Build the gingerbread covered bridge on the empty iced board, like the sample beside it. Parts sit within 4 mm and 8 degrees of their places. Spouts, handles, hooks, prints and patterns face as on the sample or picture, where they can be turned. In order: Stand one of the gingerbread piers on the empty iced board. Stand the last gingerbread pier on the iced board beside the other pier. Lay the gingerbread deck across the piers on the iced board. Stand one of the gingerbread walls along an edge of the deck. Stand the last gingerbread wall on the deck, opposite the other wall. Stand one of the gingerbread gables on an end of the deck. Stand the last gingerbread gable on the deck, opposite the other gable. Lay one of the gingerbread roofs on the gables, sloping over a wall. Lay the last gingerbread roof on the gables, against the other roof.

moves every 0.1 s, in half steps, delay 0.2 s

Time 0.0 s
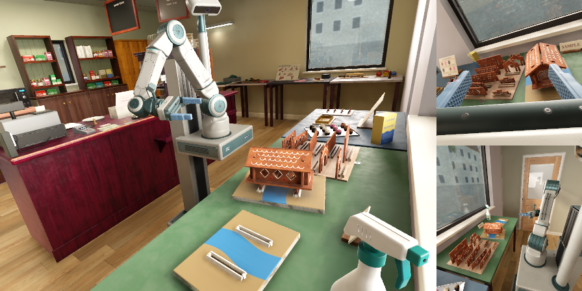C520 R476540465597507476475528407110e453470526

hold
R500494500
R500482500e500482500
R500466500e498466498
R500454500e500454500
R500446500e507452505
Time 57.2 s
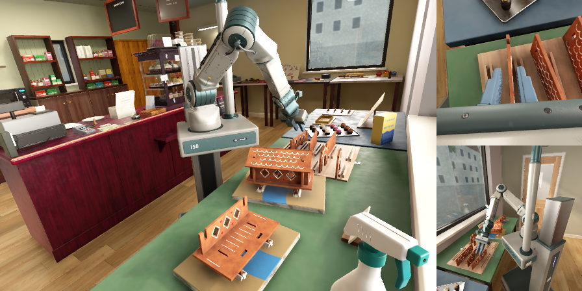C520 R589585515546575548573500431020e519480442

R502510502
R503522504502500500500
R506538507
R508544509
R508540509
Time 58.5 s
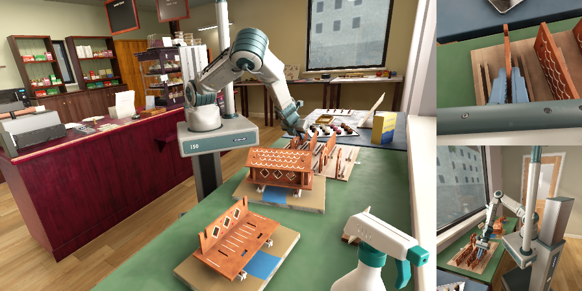C520 R591596517546574549573500431005e524495436

hold
R500486500500500500507
R500466500
R501434496500504500500
R501414485500508500500
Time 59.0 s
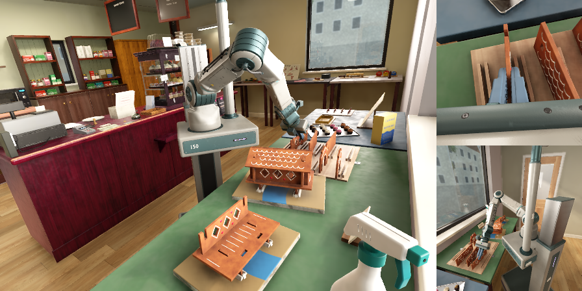C520 R591595517546574549573500431005e524494436

R504410458500520500500
R506420429500532500500
R506428411500538500500
R504434409500540500500
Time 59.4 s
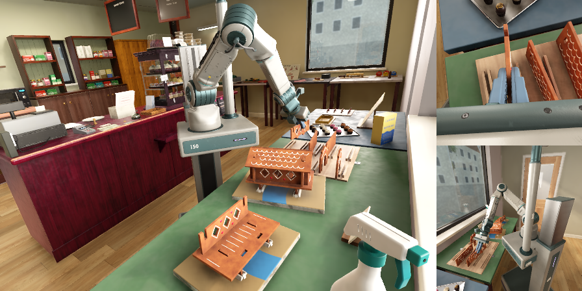C520 R592580514549574545568500427005e516476443

R502436408500540500500
R499440404500540498500
R497444403500540498500
R495450403500540500500
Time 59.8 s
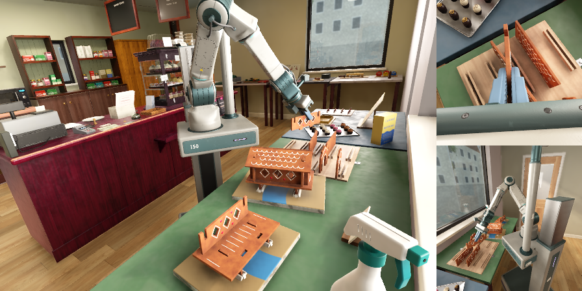C520 R592566495560574530545500411005e500462450

R490458402500542500500
R486466403500542500500
R484472401500540500500
R482474402500540500500
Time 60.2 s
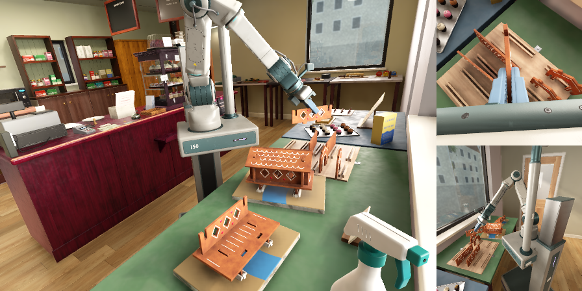C520 R591555475566574512517500402005e489452459

R480476402500540500500
R473482399500542500500
R472484402498542500500
R468488402498542500500
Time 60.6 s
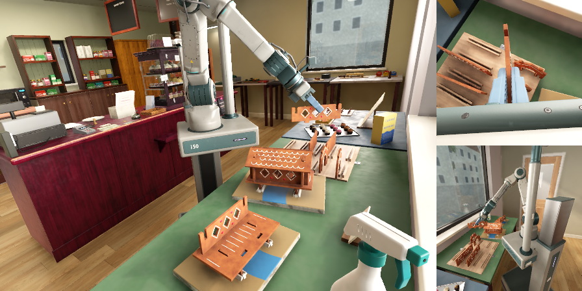C520 R587550455567574493488501401005e484447467

R466490405500540500500
R462492404500540500500
R460494404498540500500
R457496407498540500500
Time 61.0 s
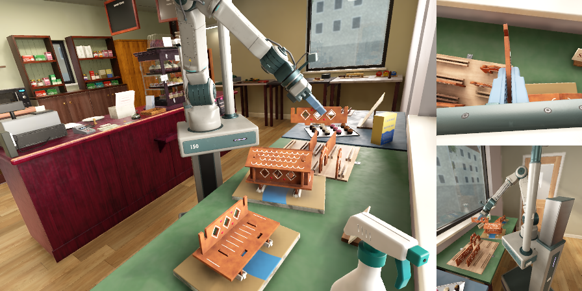C520 R581547434562574474460501408005e482445470

R455498409500542500500
R452498412500542500500
R450500414500540500500
R448502415500540500500
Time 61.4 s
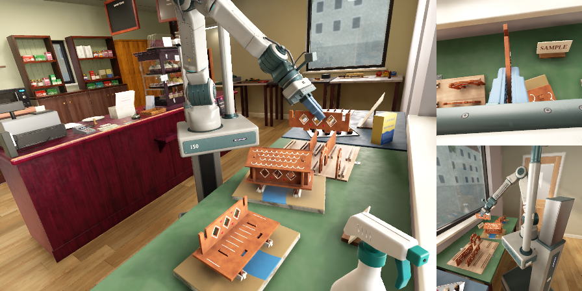C520 R572546415552574457436501424005e481446469

R447504419500540500500
R445504421498540500500
R442506424498542500500e496518470
R440510426500542500500
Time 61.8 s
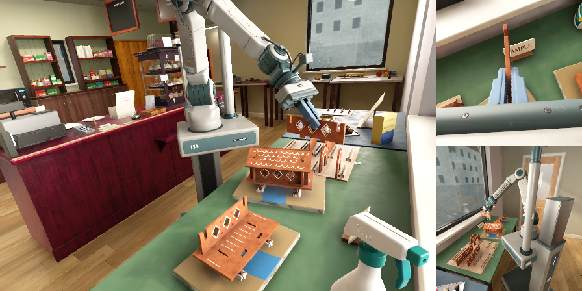C520 R562547397538574445416501445005e481448465

R441512428500540500500
R439514433500540500500
R440516437500540502500
R439520439500540502500
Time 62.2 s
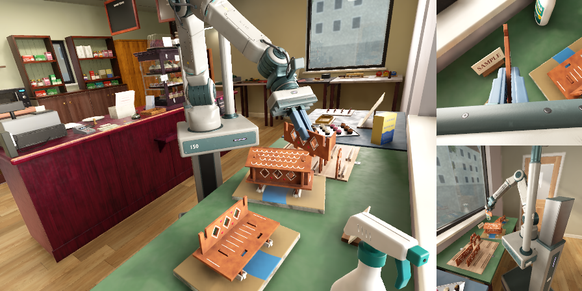C520 R549549382520574436404501472005e480452459

R437524441498540500500
R437528443498542500500
R438534447500542500500e503538456
R439540451500540500500e501542455
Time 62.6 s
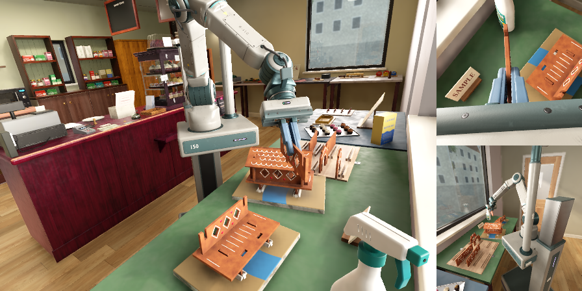C520 R537553369501575433400501500005e481457452

R438546453500540500500
R440550457498540500500
R443554461500540500500
R441556463500540500500
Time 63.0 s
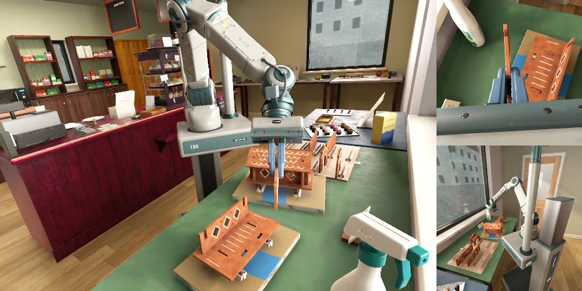C520 R524561359481575436404501529005e482465443

R444560466500538500500
R451562469498536500500
R465558480500526500500
R482546491500514500500e503542475
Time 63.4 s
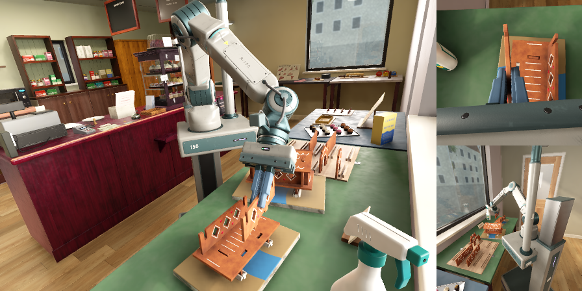C520 R512573351464575444416501555005e485476434

R493526497
hold
R500500500500500500500
hold
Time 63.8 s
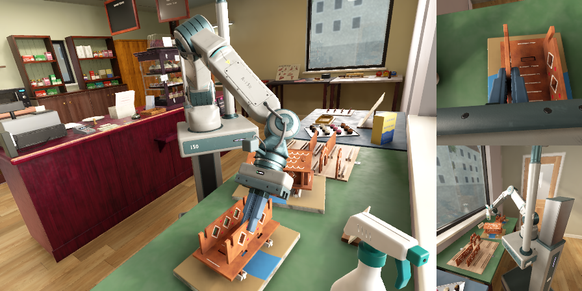C520 R507583348457575449424501565005e486485429

hold
R502502500
R500506500
R500510500
R500512500
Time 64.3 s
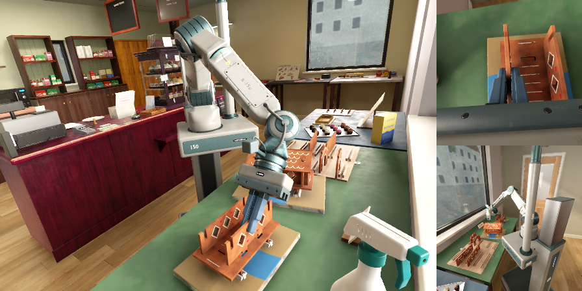C520 R507583348457575449424501565005e486485429

R500512500
R500510500
R500506500
hold
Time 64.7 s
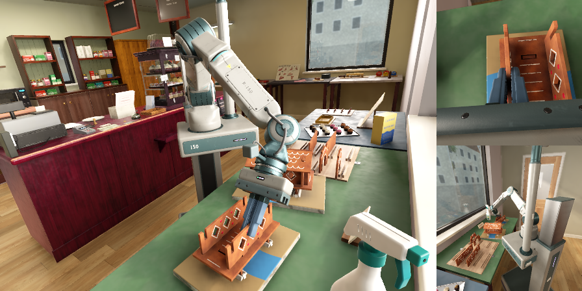C520 R507586348457575449424501565005e487486428

hold
hold
R498498500500500500514
hold
hold
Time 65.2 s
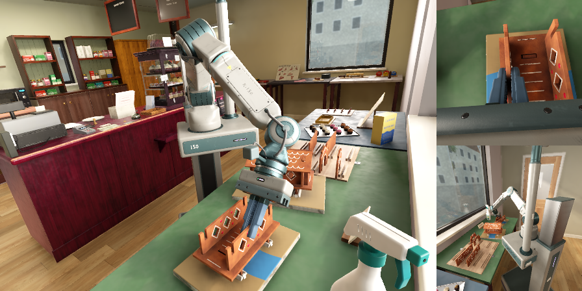C520 R507587348457575449424501565005e487487428

hold
R502492502
R505474505
R506450511500502500500
R506428517500506500500
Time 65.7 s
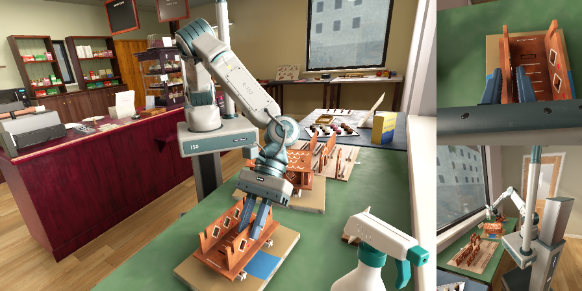C520 R507586348457575449424501565019e487486428

R502426528500516500500
R496444542500528500500
R492464551500536502500e509482513
R493472555500540502500
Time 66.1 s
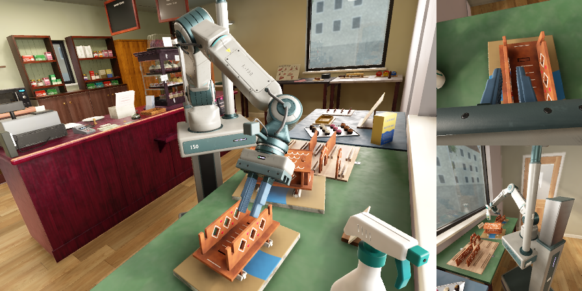C520 R508573352454575451428501569019e487478433

R495474558500542500500
R498476562500540500500
R500478561500540500500
R503482563500540502500
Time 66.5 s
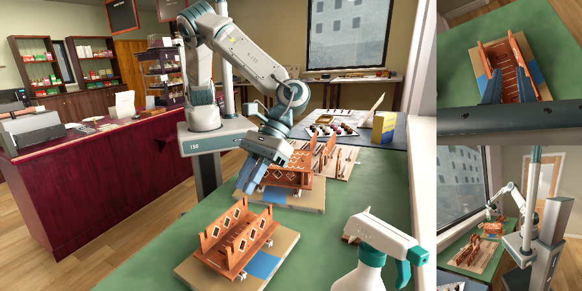C520 R507567363443574465449501586019e489475436

R507484564500540502500
R507486564500540500500
R509486565500540500500e507498503
R513490565502540500500
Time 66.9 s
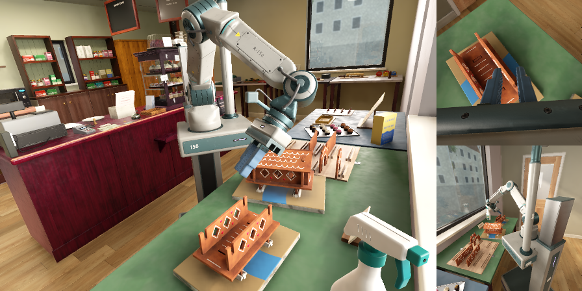C520 R507563376435574483475500597019e492472438

R517492566502540500500
R521492565500540500500
R524492567500540502500
R526496566500540502500
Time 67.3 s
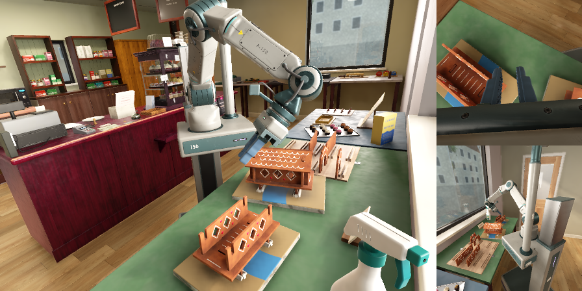C520 R510560389433574502503500600019e494471439

R529496563502540500500
R531496563502540500500
R535498562500540500500
R537498564500540500500
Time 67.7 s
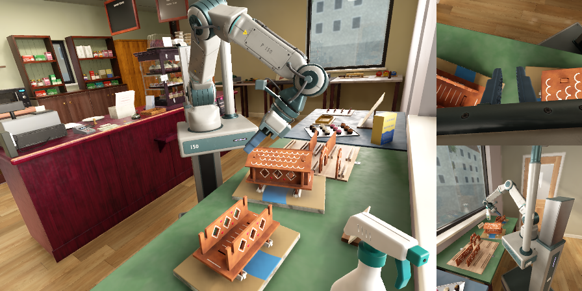C520 R516559403436574521531500595019e496470440

R541498561500540500500
R543500559502542500500
R544500556502542500500e502502500
R546500554500540500500
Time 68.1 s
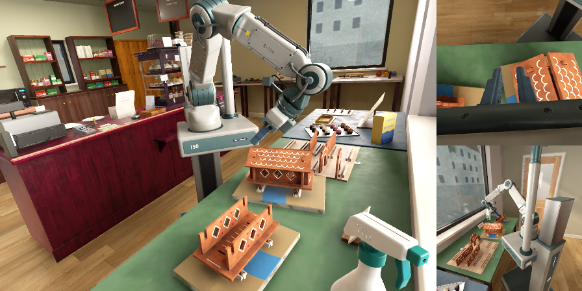C520 R523559416444574538556500583019e498470442

R550500553500540500500
R553502552500540500500
R555504548502540500500
R554504546502540500500
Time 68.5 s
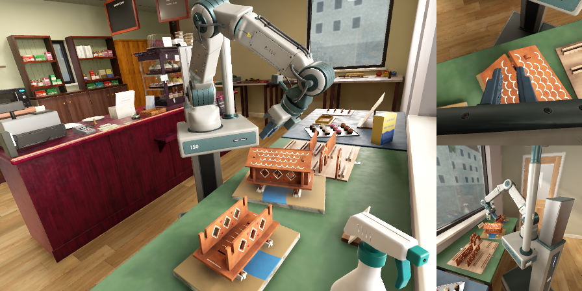C520 R533559427457574553578500563019e499469442

R555506542500540500500
R557506539500540500500
R559508537500540500500
R560510535502540498500
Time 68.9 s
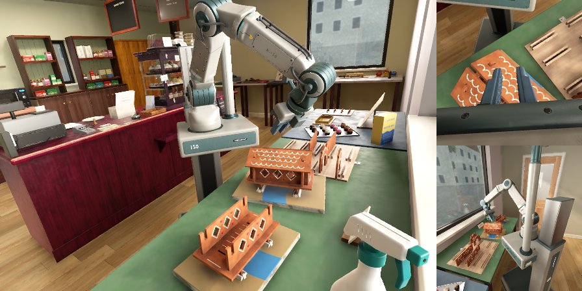C520 R545560437474573563592500538019e501468444

R562512532500540498500e500500500
R561512528500540500500
R560514527500540500500
R562518522500540498500
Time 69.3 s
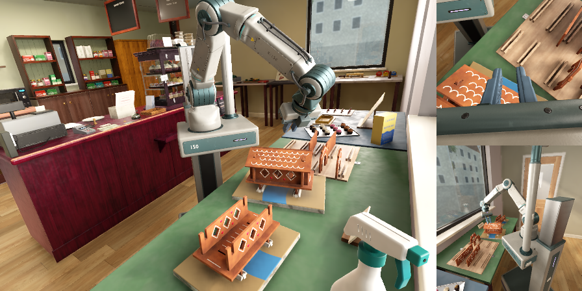C520 R557562444493573568599500511019e502468444

R561522520500540498500
R560524516500540500500
R560526514500540500500
R559528510500540498500
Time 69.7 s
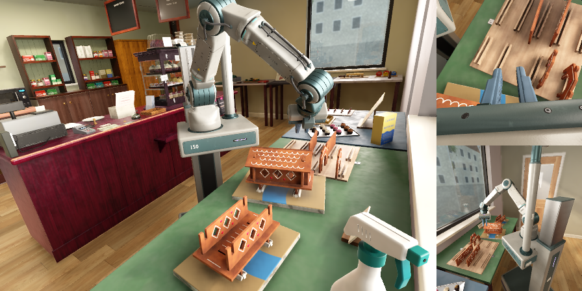C520 R570565449512573567598500482019e503468445

R556530507500540498500
R556534505500538500500
R550534506500532500500
R538536507500524498500
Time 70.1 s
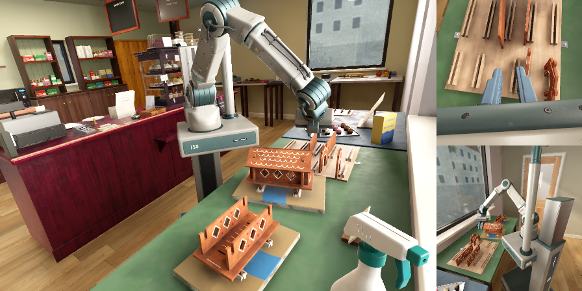C520 R582571451531573561589500455019e506469444

R522528506500514498500
R509514504
hold
hold
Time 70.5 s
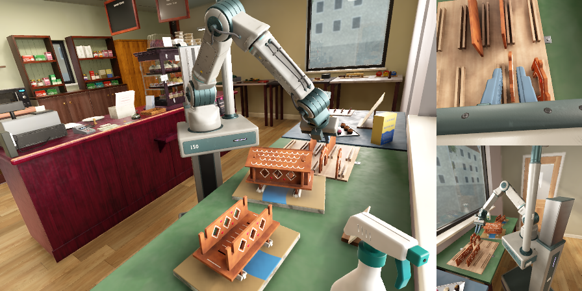C520 R590578452542572555580500440019e509473442

hold
R503510504502502500500
R506524509
R509542514502500502500
